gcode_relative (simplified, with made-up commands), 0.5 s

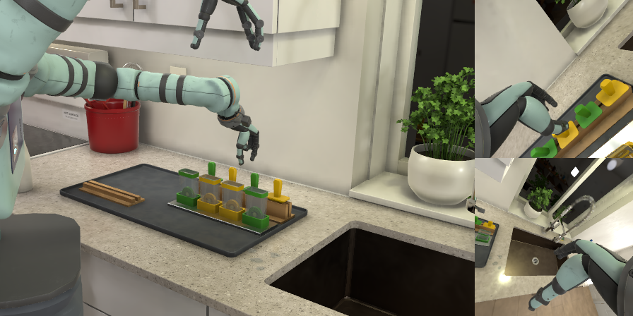R 405 14 463, 0 0 -100, 100 0 0, 81, tips 13 -10 103, 18 89 104, 3 90 105. L 565 415 134, 0 0 -100, -79 -62 0, 20, tips 12 -17 105, 13 -62 106, 5 -37 62. Base. Camera 174 -921 563, 25 92 -29, 97 -26 2

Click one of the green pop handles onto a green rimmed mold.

T1 G91 G1 X0.3 Y0.0 Z-0.1
T2 G91 G1 X13.5 Y-18.4 Z-4.4 A0.0 B0.0 C0.0 S19.8
